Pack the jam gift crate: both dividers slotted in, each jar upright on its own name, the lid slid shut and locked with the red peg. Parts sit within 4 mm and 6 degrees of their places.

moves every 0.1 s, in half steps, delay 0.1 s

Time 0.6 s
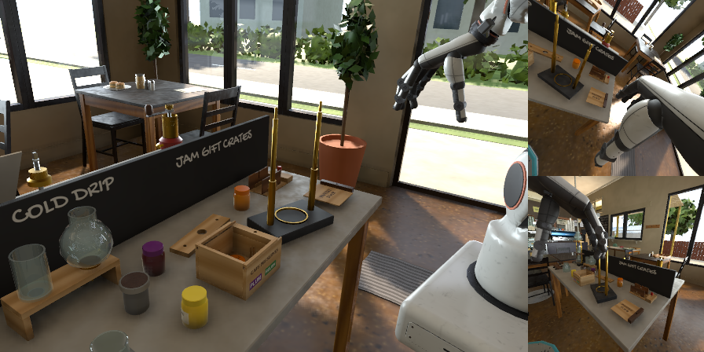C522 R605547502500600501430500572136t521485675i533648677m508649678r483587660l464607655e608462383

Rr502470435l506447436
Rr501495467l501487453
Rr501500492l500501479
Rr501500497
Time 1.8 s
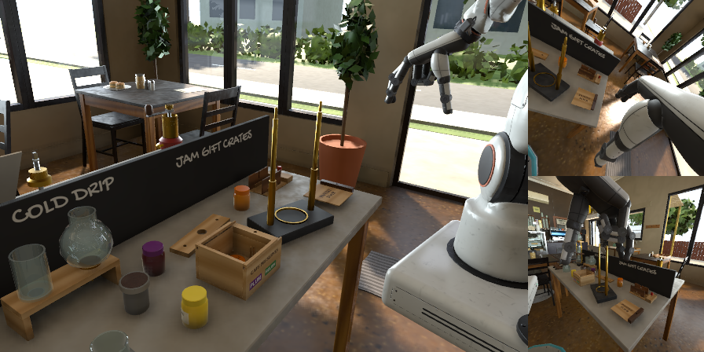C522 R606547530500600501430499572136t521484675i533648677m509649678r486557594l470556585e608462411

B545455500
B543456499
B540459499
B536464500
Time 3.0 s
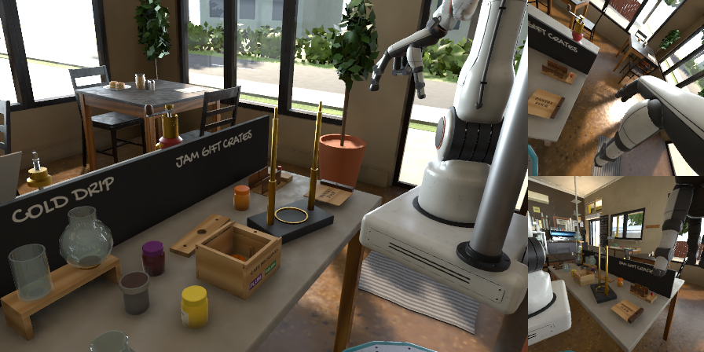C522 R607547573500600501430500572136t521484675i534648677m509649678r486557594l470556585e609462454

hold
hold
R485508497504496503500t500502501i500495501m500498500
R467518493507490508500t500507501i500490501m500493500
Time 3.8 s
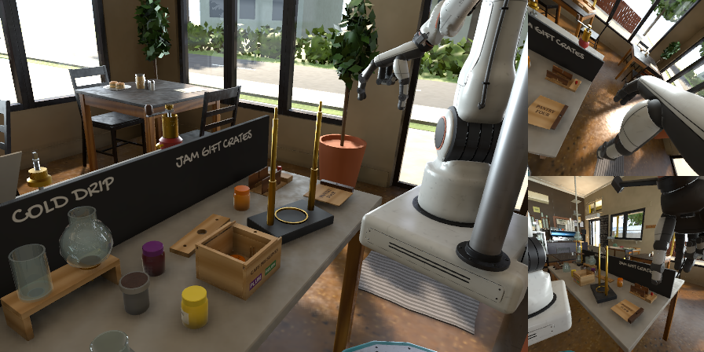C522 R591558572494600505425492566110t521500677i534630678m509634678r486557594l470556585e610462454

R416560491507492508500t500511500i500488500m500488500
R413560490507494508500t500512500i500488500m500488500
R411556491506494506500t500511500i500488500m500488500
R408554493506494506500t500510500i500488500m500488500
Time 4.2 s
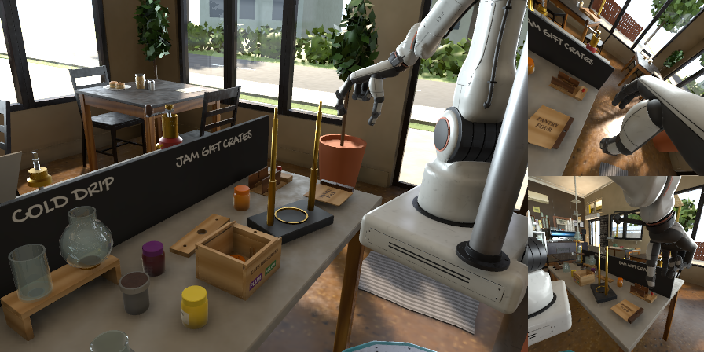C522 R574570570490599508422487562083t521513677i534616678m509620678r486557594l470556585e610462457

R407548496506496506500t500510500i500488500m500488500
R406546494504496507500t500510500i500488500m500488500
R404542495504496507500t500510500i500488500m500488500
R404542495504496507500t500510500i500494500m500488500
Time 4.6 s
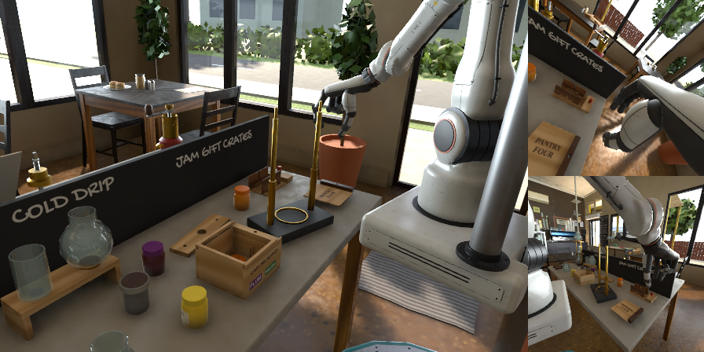C522 R550582569486599510420483558051t521527677i534598678m509602678r486557594l470556585e607463467

R402540496506496506500t500510500i500495500m500489500
R402536496505496504500t500511500i500496500m500495500
R402534496503496505500t500502499m500499499
R403534498504496507500t501511497i499492498m500493498r500501497l501500498
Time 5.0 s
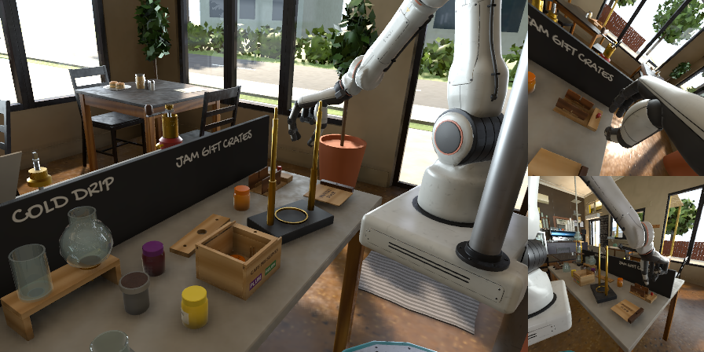C522 R531590568484598511419481556033t521538677i534592678m509593678r486557594l470556585e603464475

R406534499t500503500i500499500m500498500r499500500l501500500
R408536498503498505500t500508499i499497499m500497499r500500499l500500499
R412540497503496505500t499496501i500504501m500503501r500500501l500500501
R424544498t499498501r500500501
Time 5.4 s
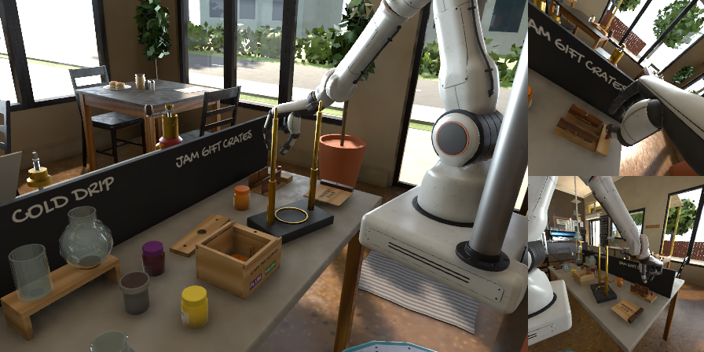C522 R508600568482598512418478553023t522544675i533589677m509590677r486557593l470556584e590470487

R454546500
R484544500503500505500
R498526501
hold
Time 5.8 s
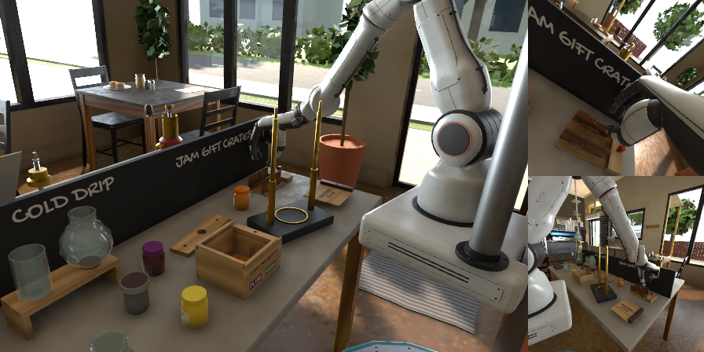C522 R502609568480597513418476552029t521541677i533592678m509592678r486557594l470556585e583475493

hold
hold
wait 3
R502496499
hold
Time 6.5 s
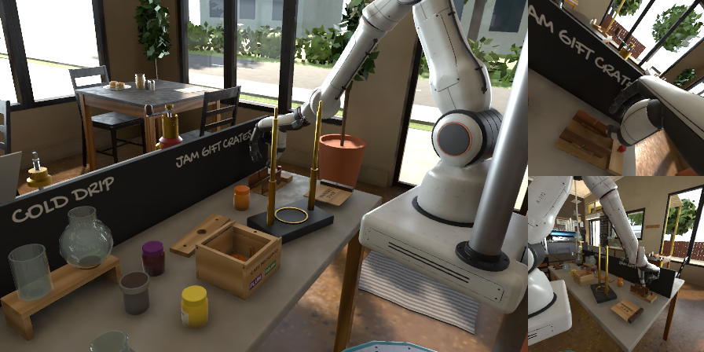C522 R502609568479597513418476552029t521541677i533592678m509592678r486557594l470556585e583475493

hold
hold
R504516495502500499500
R506534494t500503500i500497500m500498500
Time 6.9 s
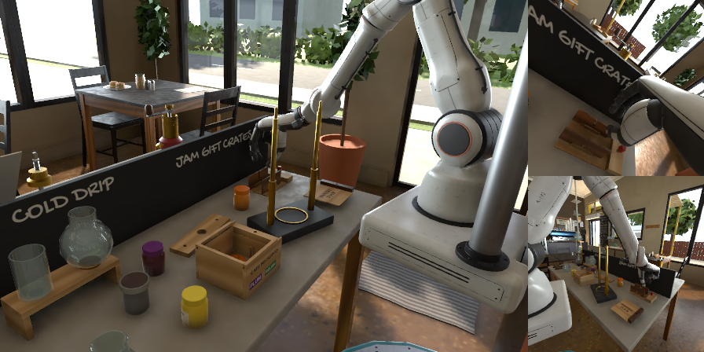C522 R502610568480597513418476552029t521541677i533592678m509592678r486557594l470556585e583475494

R504540495t501505499i500498500m500499500
R504532498500500500500t501512497i500495498m500495498r500501497l501500497
R502516499t500502500i500499500m500499500r500501500l501500500
Rt500505499i500497499m500497499r500500498l500500498
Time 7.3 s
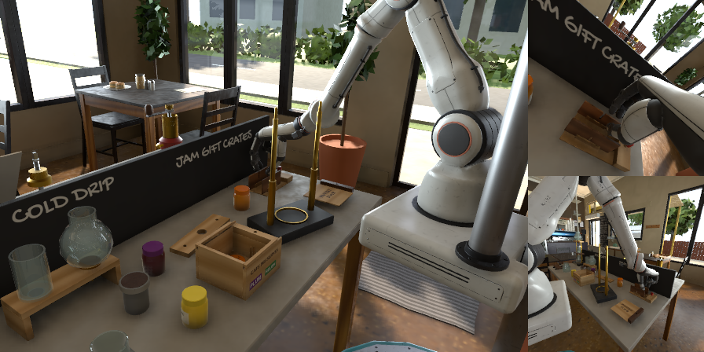C522 R502617567480597513418476552017t522549675i533587677m509588677r486557592l470556583e581478497

R502498499t501509498i499495499m500496499r500500496l500500497
Rt500499501i500498501m500497501r500500501l500500501
R502498499t499498502i501499502m500498502r500500503
Rt499497502i501499501m500498501
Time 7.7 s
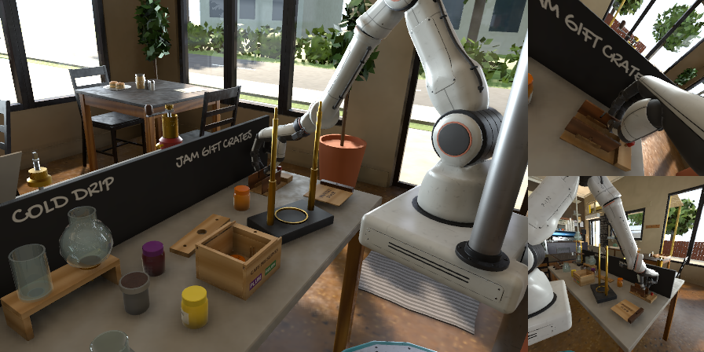C522 R502617568480597513418476552012t522552675i533585678m509585677r486557592l470556583e580478498

Rt500503501i500494500m500495500
Rt500505500i500494500m500495500
Rt500505500i500494500m500495500
Rt500505500i500494500m500495500
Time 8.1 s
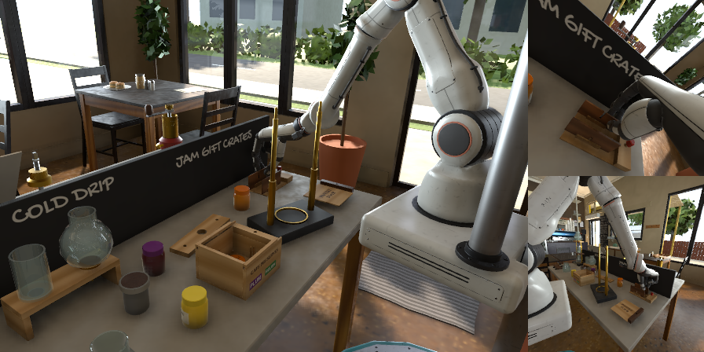C522 R502617568480597513418476552003t522554677i534579679m509580678r486557594l470556584e580478498

Rt500505500i500494500m500495500
Rt500502499i499497499m500499499
Rt501512496i498494497m500496497r500500498l501500498
Rt502521491i497490495m500492495r500500496l501500496
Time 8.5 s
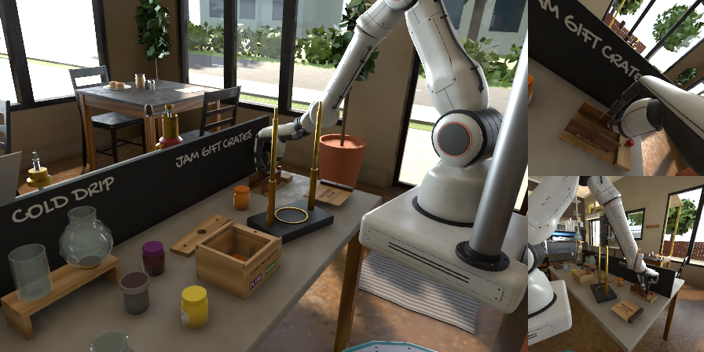C522 R502617567480597513418476552000t521555677i534576679m509578678r486557593l470556584e580478498

Rt503526490i497488495m499489495r500500496
Rt503524490r500500496l501501496
Ri497487495m499489495r500500496l501501496
Rt503524491r500501496
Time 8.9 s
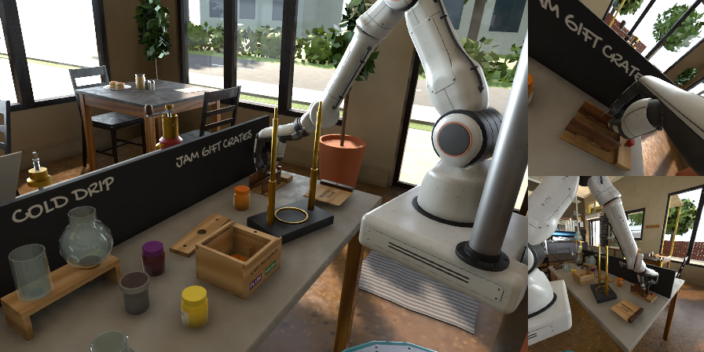C522 R502617567480597513418476552000t521557676i533576678m509577677r486557588l470557579e580478498

Rr500501496l500501497
Rr500501496l500501497
R502494499
R502476499r499501497l500501497
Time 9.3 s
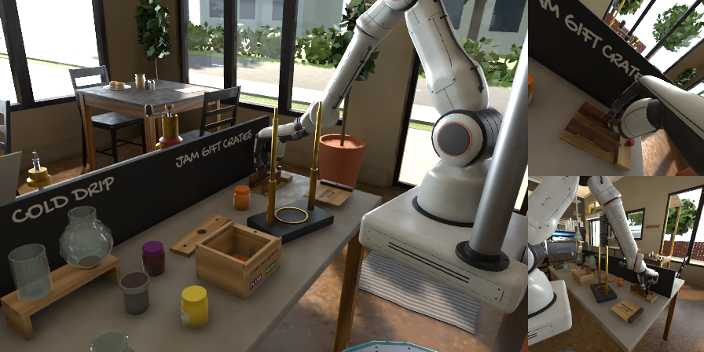C522 R502617567480597513418476552000t521557676i533576678m509577677r486558583l470558575e580478497

R502456499
R504444498r499502498l500501498
R505440497
R510436493
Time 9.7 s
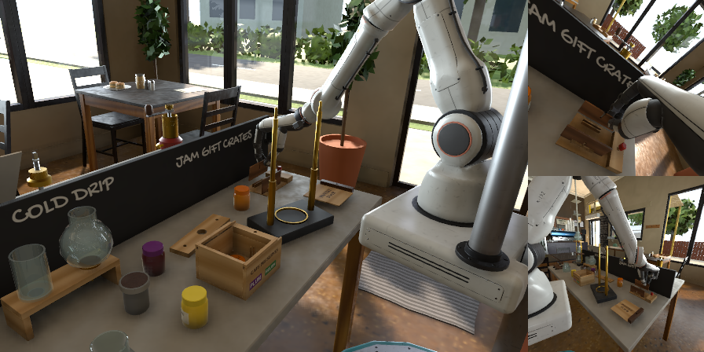C522 R502607567480597514418476552000t521557676i533576678m509577677r486559581l469559573e584474493

R514432488499502498500r500502499
R519430485
R521424484499502498500
R524422482496502497500
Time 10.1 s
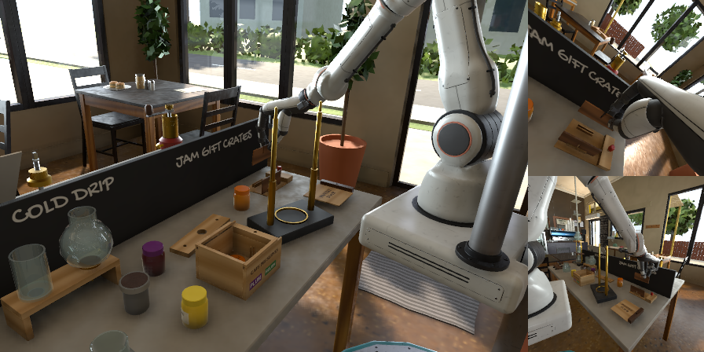C522 R506590564481597514419476553000t521557676i533576678m509577677r486561580l469559572e594467479

R526422481496502497500
R528424480499504498500
R527426479499504498500
R526424477496502497500
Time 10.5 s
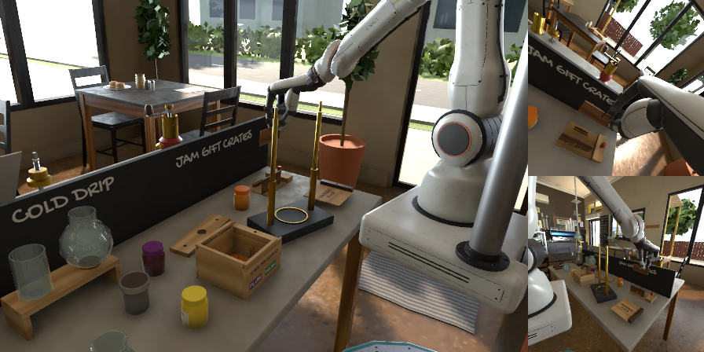C522 R512573560482597513420478556000t521557676i533576678m509577677r486561580l469559572e603463466

R529420478496502497500
R530418475498504496500
R527412470497504495500
R524406464495504496500
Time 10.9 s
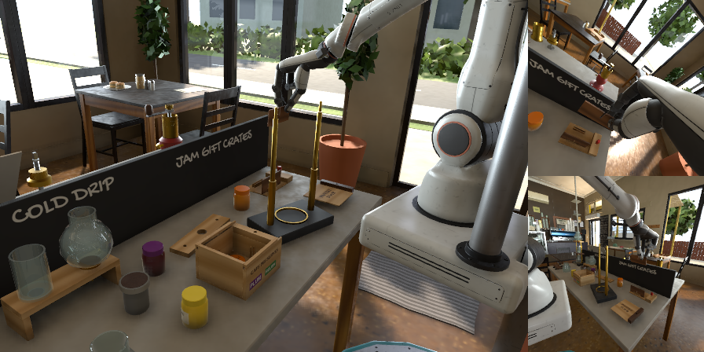C522 R518554554484598513421479558000t521557676i533576678m509577677r486561580l469559572e613462452

R517406459495506496500
R504408452494506494500
R490410444494506494500
R479418441494508494500
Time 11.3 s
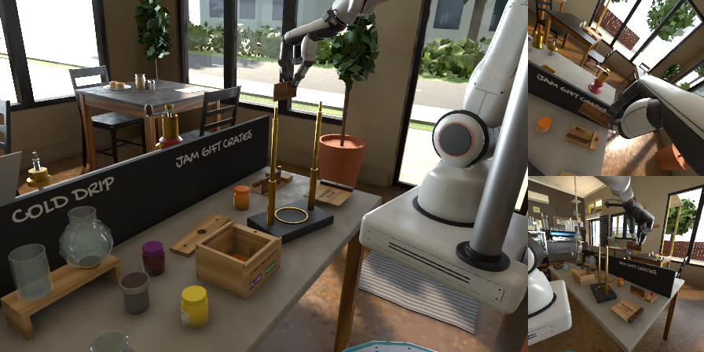C522 R520537545487598511423483562000t521557676i533576678m509577677r486561580l469559572e620464443

R465424435494508494500
R454434432494508494500
R443444428494508494500
R436454428493508495500
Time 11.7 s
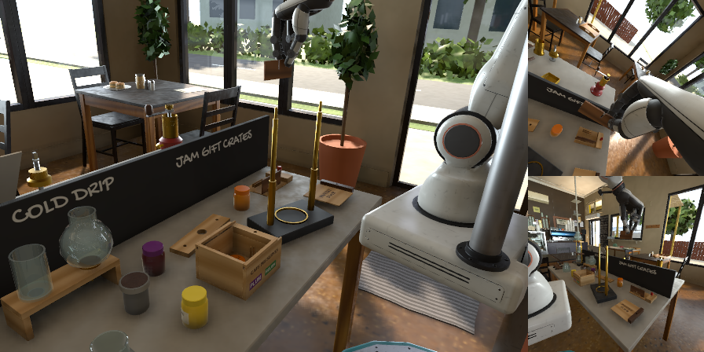C522 R512521531491599509427487568000t521557676i533576678m509577677r486561580l469559572e627465442

R431464428493508495500
R438474436493506495500
R464488463496504497500
hold
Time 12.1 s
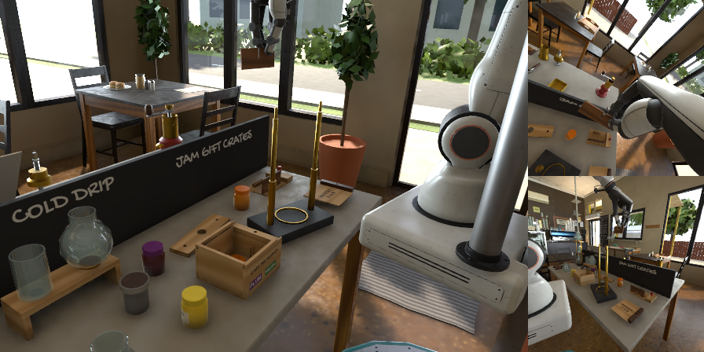C522 R499514516496600506431493572000t521557676i533576678m509577677r486561580l469559572e623463450

R503500501
hold
hold
hold
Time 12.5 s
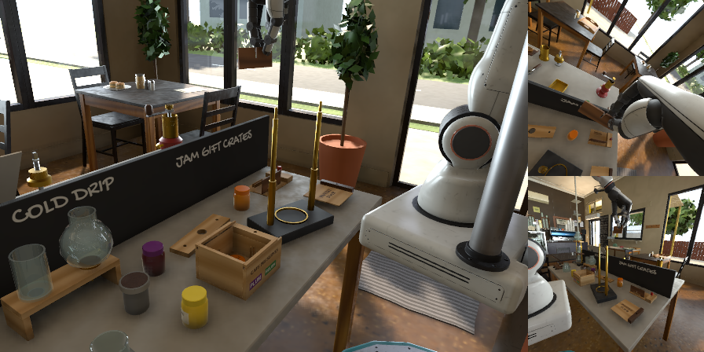C522 R499514516495600505432493573000t521557676i533576678m509577677r486561580l469559572e622463451

hold
R503502501
hold
hold
hold
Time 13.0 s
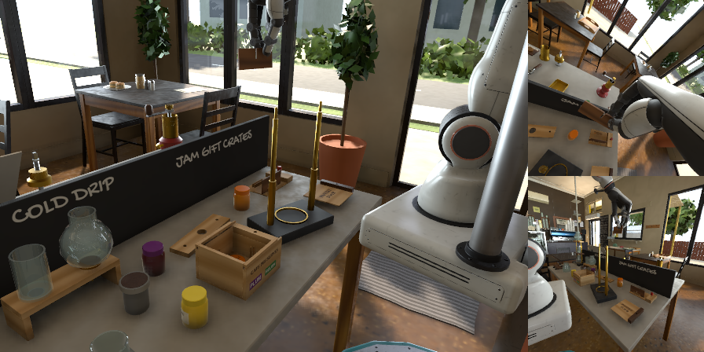C522 R499515516495600505431493572000t521557676i533576678m509577677r486561580l469559572e622463451

R474498464497502499500
R448498428496506497500
R443512412497508495500
R454526411495508496500
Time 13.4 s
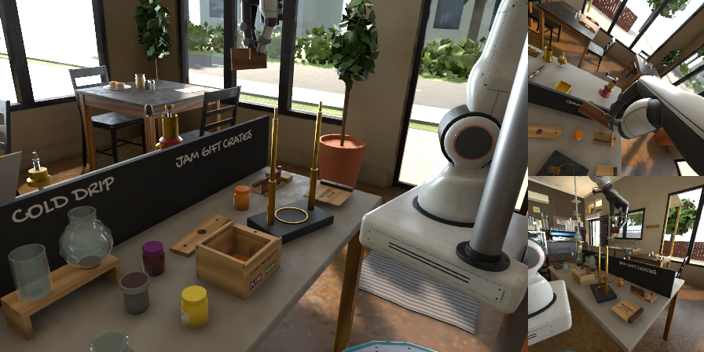C522 R493515508496600504433495574000t521557676i533576678m509577677r486561580l469559572e619463453

R469542412496506497500
R479554416496504497500
R488566420
R497572427496502500500
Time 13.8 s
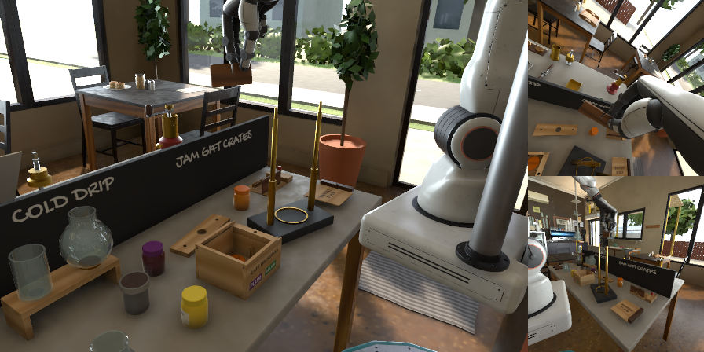C522 R485525487500600502437498578000t521557676i533576678m509577677r486561580l469559572e613462456

R506576431
R510578435497500499500
R512582439
R514582442
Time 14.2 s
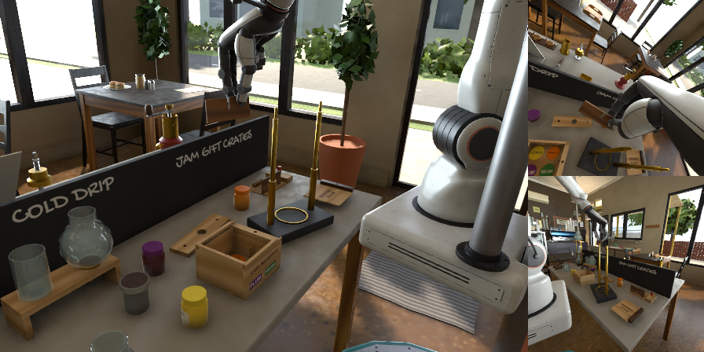C522 R486543471500600501438499578000t521557676i533576678m509577677r486561580l469559572e612462457

R517582443
R520582444
R519582447
R517580448
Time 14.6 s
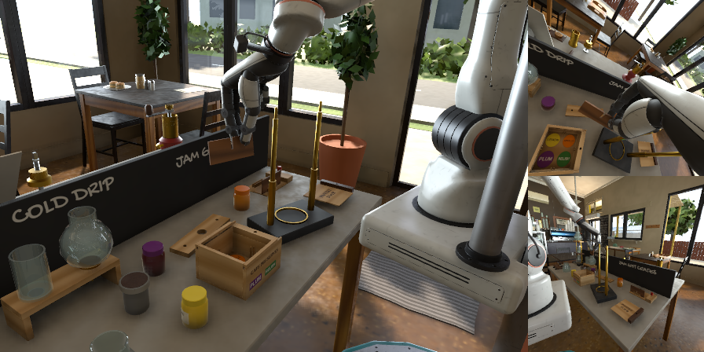C522 R489562458500600501438499578000t521557676i533576678m509577677r486561580l469559572e608462456

R515578448
R515580451497502499500
R515578456
R513576461
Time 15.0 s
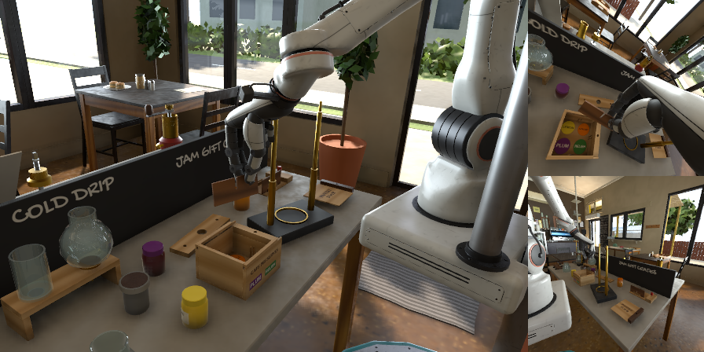C522 R492577448500600501439499579000t521557676i533576678m509577677r486561580l469559572e601463453

R510566476
R504550491i498488496
R502526499
R503506501
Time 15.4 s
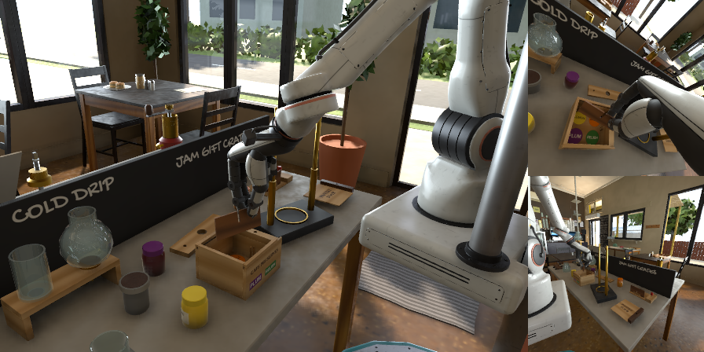C522 R493592442501600501439500579000t521557676i534576678m509577677r486561580l469559572e593464449

hold
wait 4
R501498502
hold
R501498502
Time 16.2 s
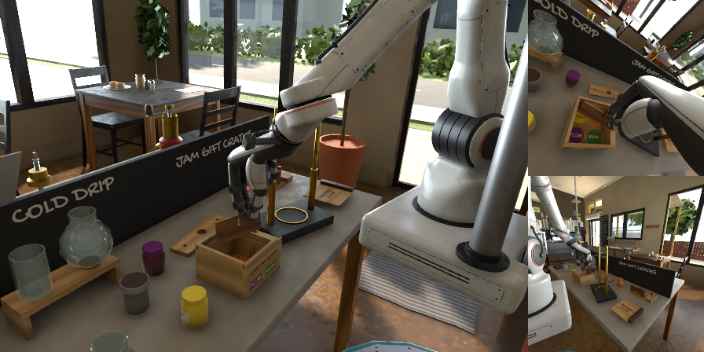C522 R493593442501600500439500579000t522557676i534576679m509577677r486561580l469559572e592464449

R501498502
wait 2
R504502500506502506500
R506508499512504509500
R507520496516504512500
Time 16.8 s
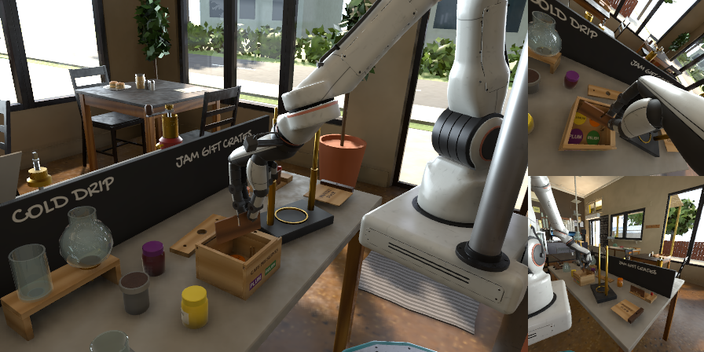C522 R494594442498600503440496580000t522557676i534576679m509577677r486561580l469559572e592464449

R505530497514502513500
R503528501509494509500
R500522504504484503500
R500514504500480500500
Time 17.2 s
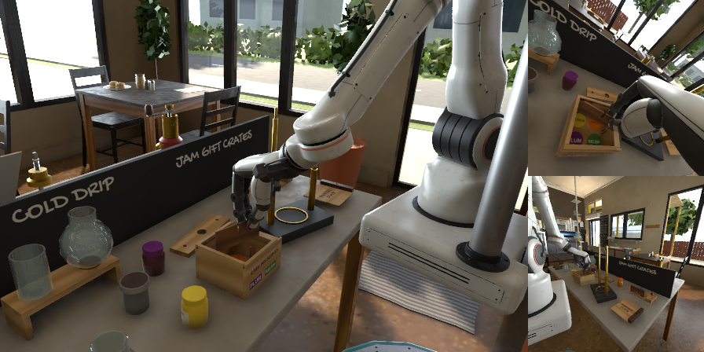C522 R494600443490599512437485576000t522557676i534576679m509577677r486561580l469559572e588466445

R498508505497478499500
R499506507498478501500
R498506505500478500500t504524490i497489495
R500508504500480500500
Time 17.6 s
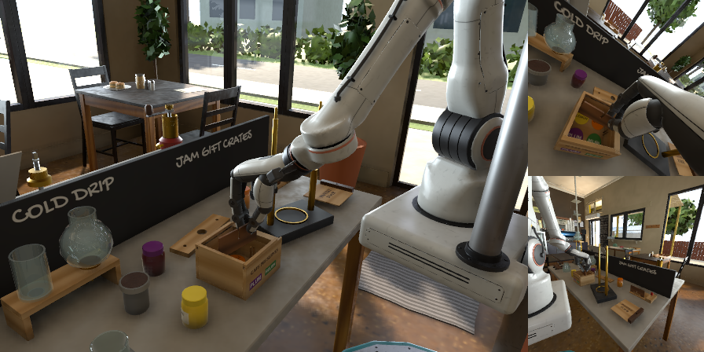C522 R493602443489599510425485565000t522557676i534575678m509577677r486561580l469559572e590465447

R500510504498482501500
R504516503498486501500
R504522500501490502500
R504516500
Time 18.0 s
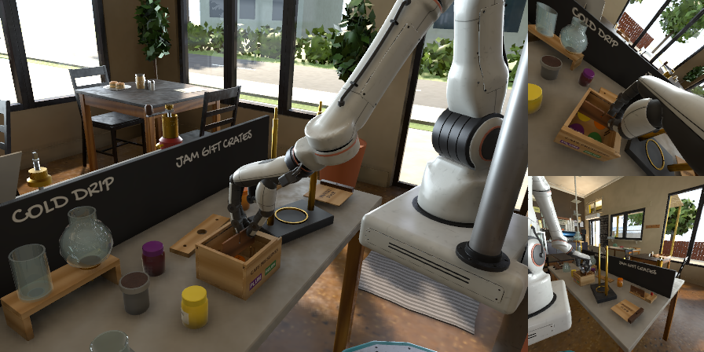C522 R493606444488599508418485556000t522557676i534576678m509577677r486561580l469559572e589465448

hold
R503498501
hold
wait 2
R499502503
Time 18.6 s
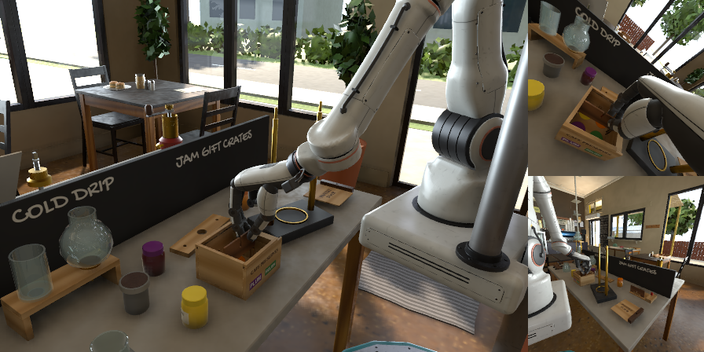C522 R493606444487599508418485555000t522557676i534576678m509577677r486561580l469559572e588465448

R497506504500498500500
R496508505
R496508505
R499508503
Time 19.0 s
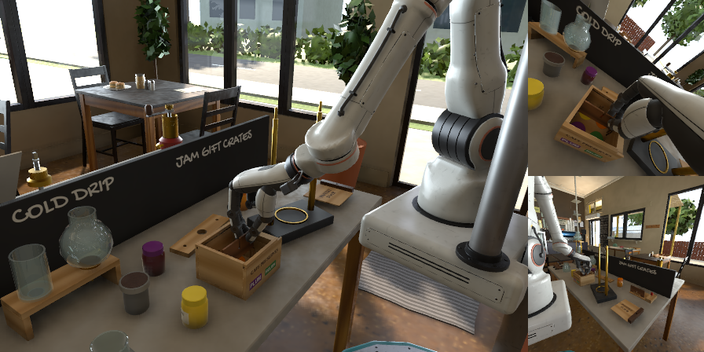C522 R492608444488599508418485555000t522557676i534576678m509577677r486561580l469559572e586466447

R503508501
R504508500
R503510501
R501510502
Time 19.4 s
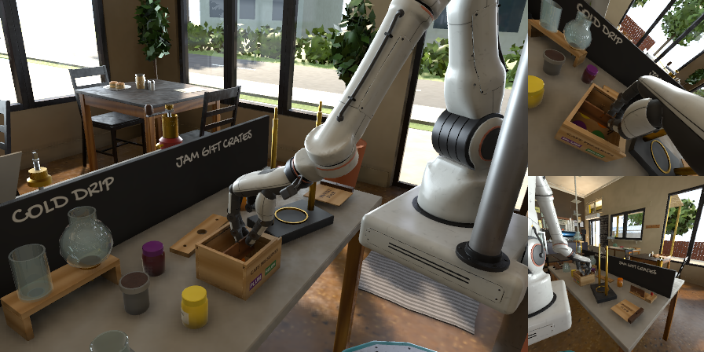C522 R492610444487599508418485555000t522557676i534576678m509577677r486561580l469559572e585466447

R501510502
R503510501
R503510501
R503510501
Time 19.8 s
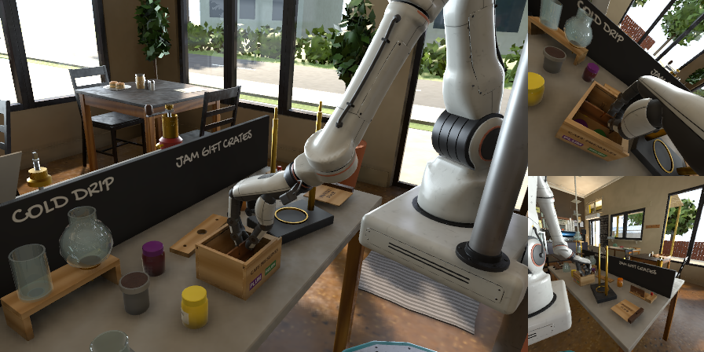C522 R492613444487599508418485555000t522557676i534576678m509577677r486561580l469559572e583467446

R503510501
R501510502
R501510502
R503510501
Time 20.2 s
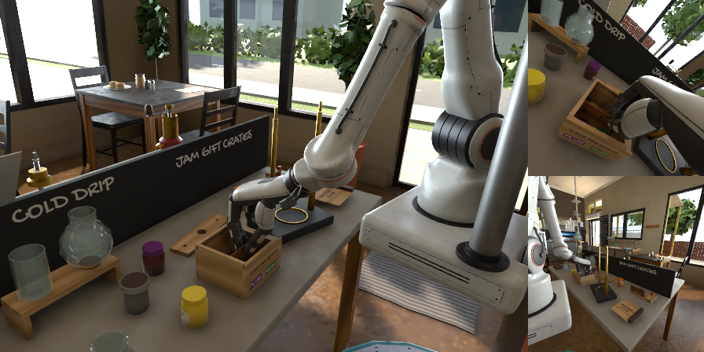C522 R492616444487599508418485555000t522557676i534576678m509577677r486561580l469559572e580468444

R503510501
R501508502
R501498502
hold
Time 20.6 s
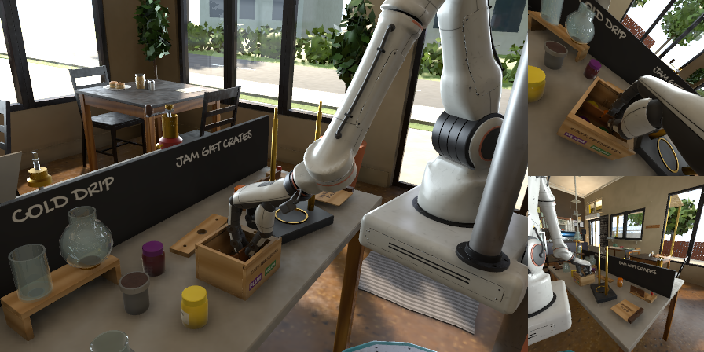C522 R492617444487599508418485555000t522557676i534576678m509577677r486561580l469559572e578469444

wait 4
Rt504522492
Rt502511497i499494498m499495498
Rt500499500i500501500m500500501
Rm500501500
Rt500499500i500502500m500502500
Rt500499500i500502500m500502499
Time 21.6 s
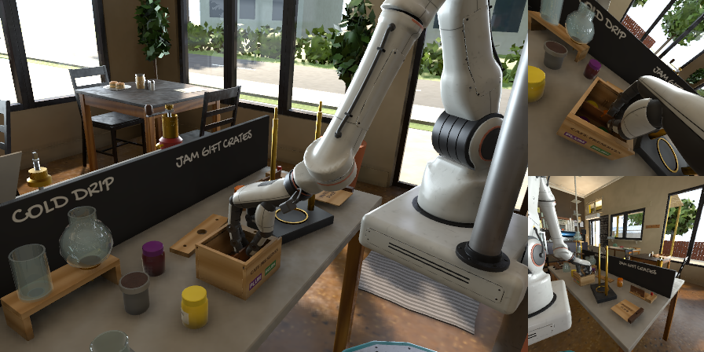C522 R492617444487599508418485555002t522555676i534578678m509579678r486561580l469559572e579469444

Rt500497500i500503500m500503500
Rt500495500i499505500m500504500r500500504l501497503
Rr500497508l501497508
Rr500498505
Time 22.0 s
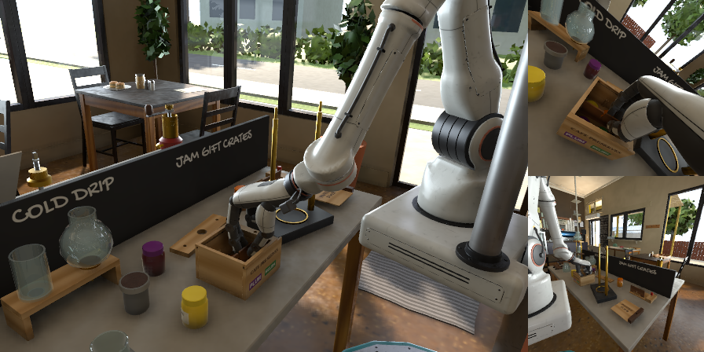C522 R492617444487599508418485555011t522550676i534583678m509583678r486560584l470556576e579469444

Rr500496506l500499503
Rr500498506l500500502
Rr500499506l501500502
Rr500500503
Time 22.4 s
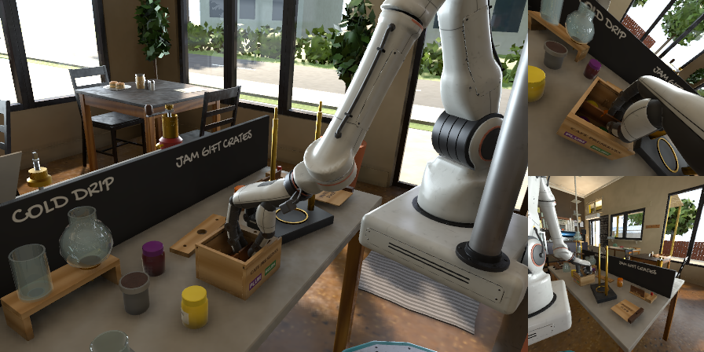C522 R492617444487599508418485555012t522550676i533584678m509583678r486557592l469556581e579469444

Rr500500502l501500503
hold
R502484499l500500503
R500460500
R501440502l500500501
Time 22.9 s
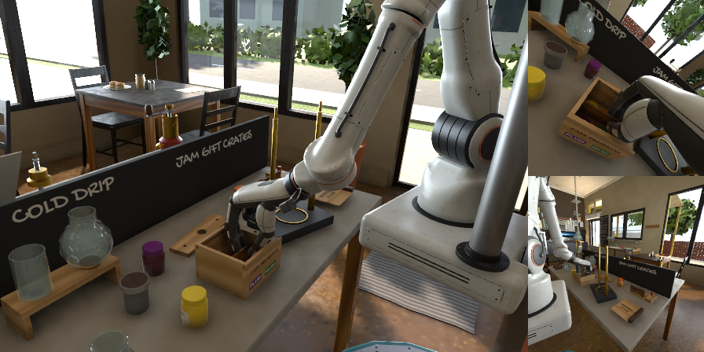C522 R492614444487599508418485555012t522550676i533584678m509583678r486557594l470555584e582467445

R500430504m500501500
R497426511
R490424519
R484424529t500499500i500501500
